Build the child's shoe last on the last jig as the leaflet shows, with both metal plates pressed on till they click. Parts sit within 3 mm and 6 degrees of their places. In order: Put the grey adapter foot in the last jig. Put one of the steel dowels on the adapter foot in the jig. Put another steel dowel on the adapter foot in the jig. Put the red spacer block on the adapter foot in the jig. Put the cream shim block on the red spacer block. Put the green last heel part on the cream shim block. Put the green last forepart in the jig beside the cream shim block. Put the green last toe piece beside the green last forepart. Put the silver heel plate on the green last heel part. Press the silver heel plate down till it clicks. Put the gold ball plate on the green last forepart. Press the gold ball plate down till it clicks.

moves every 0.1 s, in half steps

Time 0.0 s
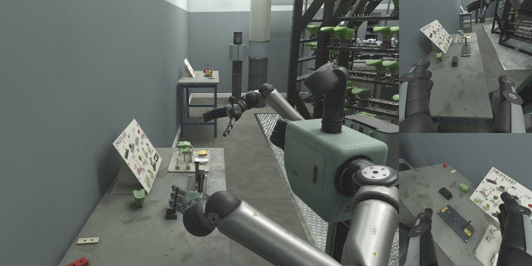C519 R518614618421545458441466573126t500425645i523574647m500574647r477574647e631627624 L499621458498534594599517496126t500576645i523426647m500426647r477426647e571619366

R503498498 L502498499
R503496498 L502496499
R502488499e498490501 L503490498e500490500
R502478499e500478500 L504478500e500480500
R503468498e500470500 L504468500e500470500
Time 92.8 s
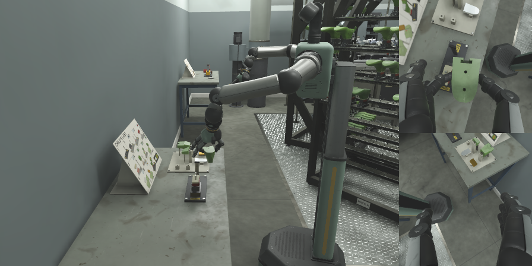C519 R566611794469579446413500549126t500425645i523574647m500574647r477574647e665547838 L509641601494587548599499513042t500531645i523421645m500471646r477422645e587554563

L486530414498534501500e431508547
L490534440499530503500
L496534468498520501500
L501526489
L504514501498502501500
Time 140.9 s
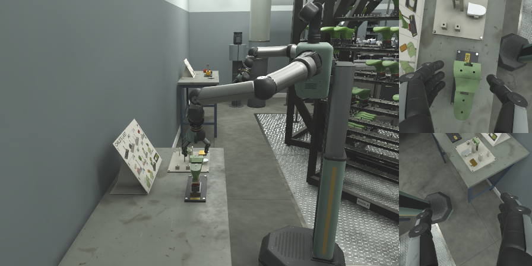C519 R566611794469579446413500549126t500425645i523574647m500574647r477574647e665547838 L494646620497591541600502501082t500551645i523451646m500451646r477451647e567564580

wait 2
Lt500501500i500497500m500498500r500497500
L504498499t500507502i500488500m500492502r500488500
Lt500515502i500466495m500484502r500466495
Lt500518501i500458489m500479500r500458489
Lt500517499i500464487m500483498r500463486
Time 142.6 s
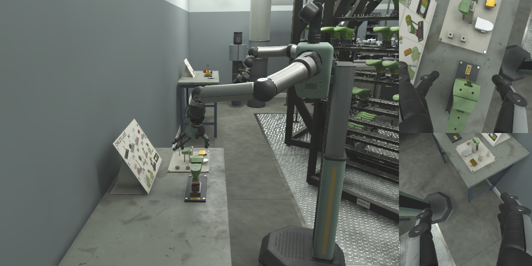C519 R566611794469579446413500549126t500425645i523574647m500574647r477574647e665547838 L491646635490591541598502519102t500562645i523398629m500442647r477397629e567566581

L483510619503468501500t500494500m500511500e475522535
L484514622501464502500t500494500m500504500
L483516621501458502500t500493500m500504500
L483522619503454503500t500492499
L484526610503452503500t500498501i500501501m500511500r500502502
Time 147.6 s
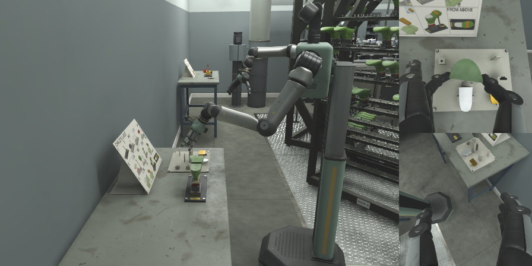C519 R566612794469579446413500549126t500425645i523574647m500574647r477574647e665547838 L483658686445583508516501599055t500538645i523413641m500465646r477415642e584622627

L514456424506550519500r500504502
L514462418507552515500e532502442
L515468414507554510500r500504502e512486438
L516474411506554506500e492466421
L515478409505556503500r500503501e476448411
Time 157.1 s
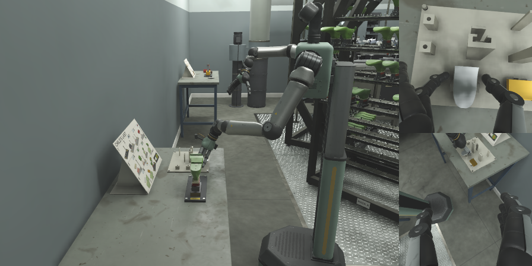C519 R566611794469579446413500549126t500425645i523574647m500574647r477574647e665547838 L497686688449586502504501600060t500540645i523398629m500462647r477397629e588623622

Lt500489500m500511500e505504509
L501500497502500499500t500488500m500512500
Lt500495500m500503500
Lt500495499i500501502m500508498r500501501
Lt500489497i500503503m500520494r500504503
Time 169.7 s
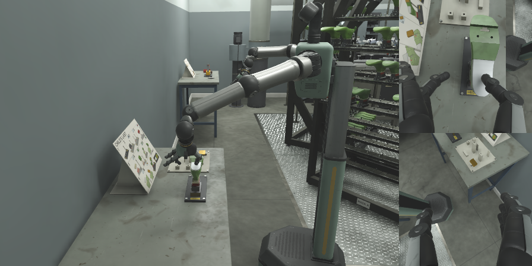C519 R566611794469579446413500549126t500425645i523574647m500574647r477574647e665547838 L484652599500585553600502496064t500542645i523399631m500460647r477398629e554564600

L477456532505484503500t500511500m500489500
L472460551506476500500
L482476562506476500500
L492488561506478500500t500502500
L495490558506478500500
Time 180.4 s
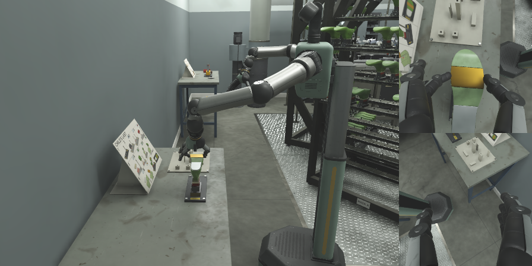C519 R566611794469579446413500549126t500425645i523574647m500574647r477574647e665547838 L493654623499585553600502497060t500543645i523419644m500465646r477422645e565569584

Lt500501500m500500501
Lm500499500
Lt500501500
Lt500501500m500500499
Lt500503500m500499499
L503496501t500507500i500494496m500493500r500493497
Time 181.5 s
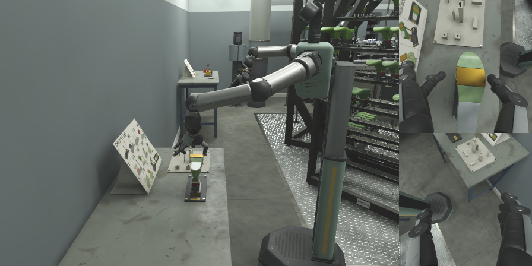C519 R566611794469579446413500549126t500425645i523574647m500574647r477574647e665547838 L490648622499585553600502497081t500552645i523404634m500453646r477403634e562566587

L456496499t500497500r500495496e436482589
L464502499e446490588
L480502498498500501500t500498500e467496563
L495500497i500499499
Lt500499500
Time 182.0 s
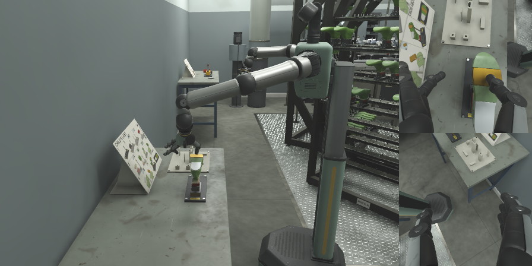C519 R566612794470579446413500549126t500425645i523574647m500574647r477574647e665547838 L482649622500585553600502497079t500549645i523398630m500453647r477398629e552564603

hold
L506498500
hold
hold
L504500501
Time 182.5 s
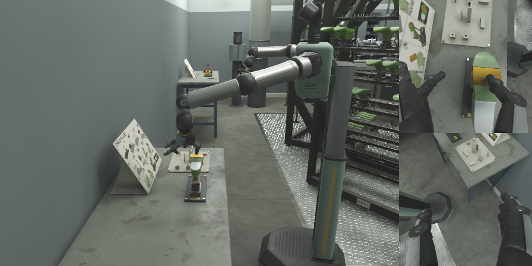C519 R566611794469579446413500549126t500425645i523574647m500574647r477574647e665547838 L482649622500585553600502497078t500549645i523397629m500453647r477398630e552564603

L506504500
L506508500e500502500
L504510501e502502499
L506510500e499504504
L504514501
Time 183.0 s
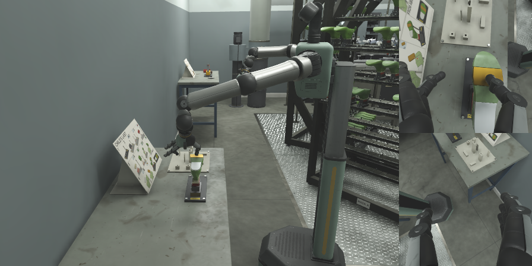C519 R566611794469579446413500549126t500425645i523574647m500574647r477574647e665547838 L482650622500585553600502497078t500549645i523397629m500453647r477398630e552564603

L502518499
L500522500
L500526500
L499528498t500497501
L500500500499500503500
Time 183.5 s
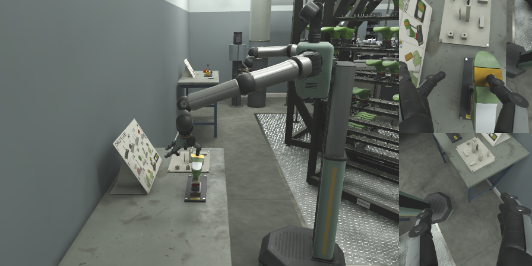C519 R566611794469579446413500549126t500425645i523574647m500574647r477574647e665546838 L483651622502585553600500498079t500550644i523397629m500453647r477398630e551564606

L498498501499500504500
hold
hold
Lt500499500
hold
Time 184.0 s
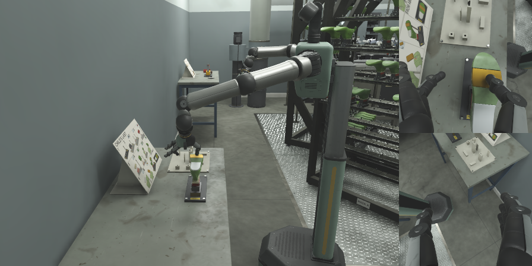C519 R566611794469579446413500549126t500425645i523574647m500574647r477574647e665546838 L482651623501585553600501498079t500549645i523397629m500453647r477398630e551564604

L501496496499502504500t500499500
L501486496
L504464499e509476470
L506442500e515460455
L513420496e522450451
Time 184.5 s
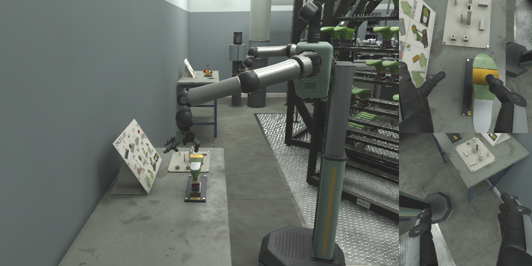C519 R566611794470579446413500549126t500425645i523574647m500574647r477574647e665546838 L482646622500585553600502497078t500549645i523397629m500453647r477398630e554559597

L523404493e525442446
L539404486e538448436
L561424475e556460426
L565448473e556474432
L552472479e539488456
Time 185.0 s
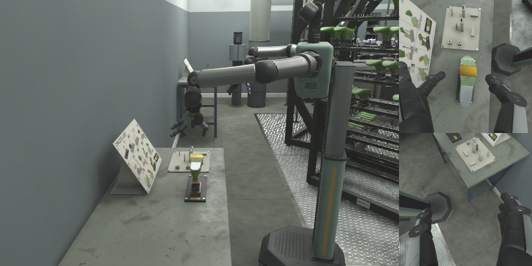C519 R566611794469579446413500549126t500425645i523574647m500574647r477574647e665546838 L492623617499585552600503497078t500549645i523397629m500453647r477398630e569546577

L532488488
hold
hold
hold
hold
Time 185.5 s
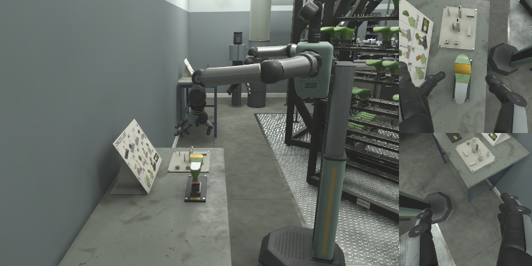C519 R566612794470579446413500549126t500425645i523574647m500574647r477574647e665546838 L497621615500585552600503497078t500549645i523397629m500453647r477398630e572546574

hold
L506496498
L505496496
hold
hold
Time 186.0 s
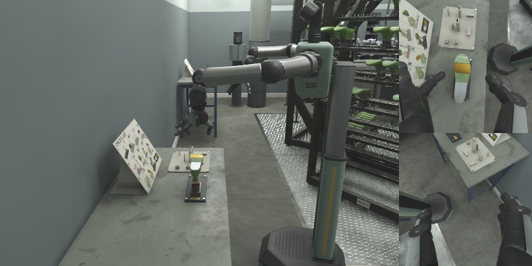C519 R566611794469579446413500549126t500425645i523574647m500574647r477574647e665546838 L497621615499585553600503497078t500549645i523397629m500453647r477398630e572546574

hold
hold
hold
hold
hold
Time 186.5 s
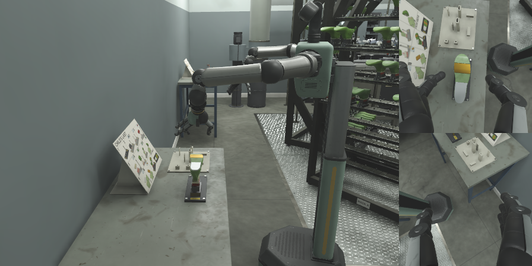C519 R566611794469579446413500549126t500425645i523574647m500574647r477574647e665546838 L497621615500585553600503497078t500549645i523397629m500453647r477398630e572546574

hold
hold
hold
hold
hold
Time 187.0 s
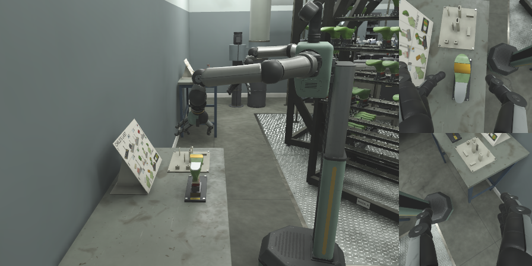C519 R566611794469579446413500549126t500425645i523574647m500574647r477574647e665546838 L497621615500585553600503497078t500549645i523397629m500453647r477398630e572546574

done
